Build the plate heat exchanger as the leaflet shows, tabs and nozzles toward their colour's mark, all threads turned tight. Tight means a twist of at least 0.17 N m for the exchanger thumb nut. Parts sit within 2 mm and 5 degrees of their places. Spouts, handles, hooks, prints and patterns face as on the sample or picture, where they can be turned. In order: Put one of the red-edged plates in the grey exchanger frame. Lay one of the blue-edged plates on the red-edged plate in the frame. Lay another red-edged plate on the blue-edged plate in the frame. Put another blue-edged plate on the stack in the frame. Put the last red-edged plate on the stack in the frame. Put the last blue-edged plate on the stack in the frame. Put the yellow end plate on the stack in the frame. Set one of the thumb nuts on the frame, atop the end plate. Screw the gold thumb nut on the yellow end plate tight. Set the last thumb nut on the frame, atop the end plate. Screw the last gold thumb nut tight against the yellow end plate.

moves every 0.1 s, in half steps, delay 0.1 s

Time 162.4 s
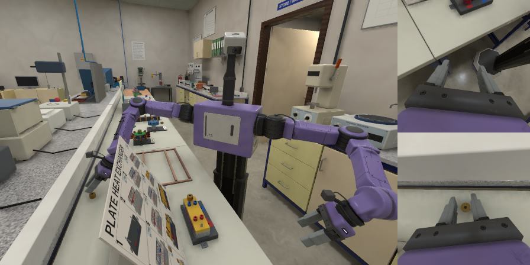C519 R375631421442574466449500586034e410552514 L584620358436574523535501594067e655563420

R502550499
R502550499
R502538499
hold
hold
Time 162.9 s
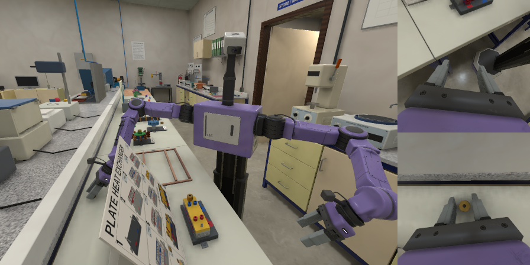C519 R376639421442574466449500586038e410554511 L584620358436574523535501594067e655563420

hold
hold
R500500500500500500481
hold
hold
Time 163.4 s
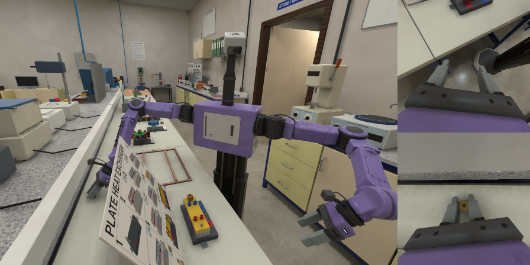C519 R376640421442574466449500586024e410554510 L584620358436574523535501594067e655563420

hold
R501498502500500500495
R503482503
R512462510502498495500
R539442526506496487500
R570430545511492479500
R599428561515488471500
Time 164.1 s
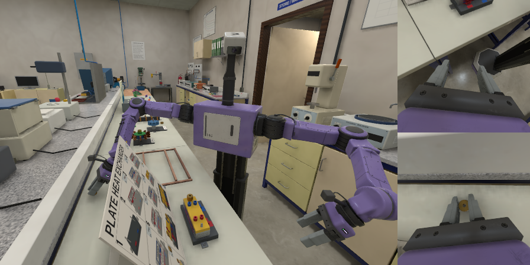C519 R378634423445576467448500586024e410553514 L584620358436574523535501594067e655563420

R616428570517486466500
R626428571518484463500
R630426569521484465500
R634426563522482466500
R638426556522480468500
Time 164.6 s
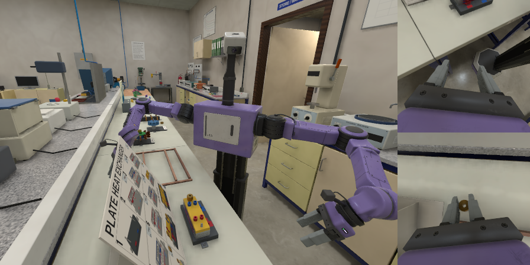C519 R402619436467590472440503580024e414556534 L584620358436574523535501594067e655563419

R642428544522480473500
R645430529521480475500
R647434512519478482500
R647438493517478487500e493424434
R645446472512476493500
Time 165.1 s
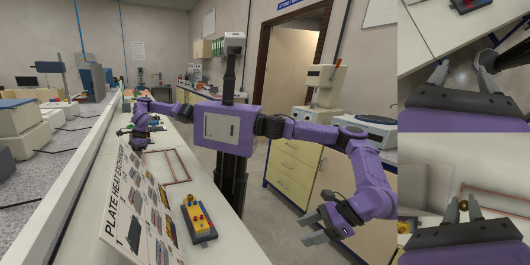C519 R426607442483596480431503573024e414553535 L584620358436574523535501594067e655563419

R643454454508476499500
R640466433503476503500
R637476420498476507500
R632488407493474509500
R629500399486474509500
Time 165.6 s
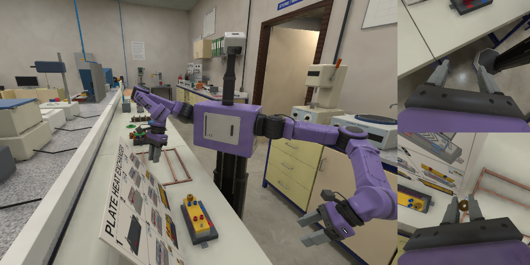C519 R454599430483597481420498561024e416532508 L584620358437574523535501594067e655563420

R622514393480472510500
R619524388474470512500
R613536386470470511500
R612542382467470510500
R609548381465470509500
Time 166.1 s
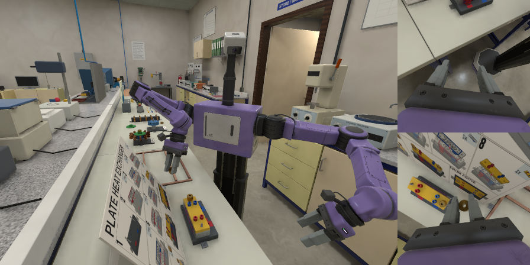C519 R474602411481592466412499547024e424527486 L584620358437574523535501594067e655563420

R609550381465470509500
R608550383467470508500
R609548385469470509500
R608544388471472509500
R602542396473474508500
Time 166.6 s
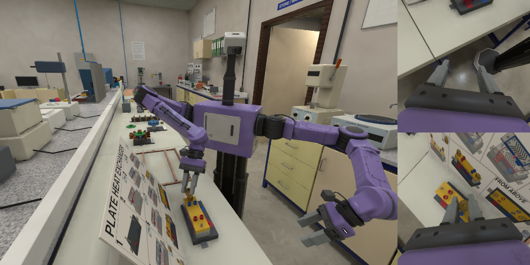C519 R495612387484581443404500528024e441532460 L584620358437574523535501594067e655563420

R581544419479480506500
R555544448484486504500
R530534472
hold
hold
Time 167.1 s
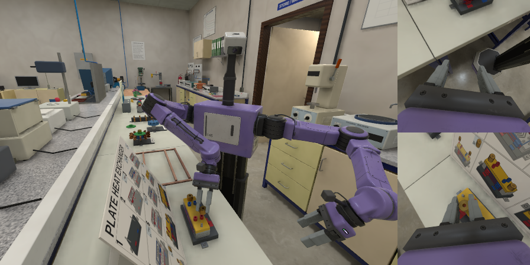C519 R506620376487574435402500519024e450539451 L584620358436574523535501594067e655563420

hold
hold
R499502485
R495502470
R492504456
R492508454
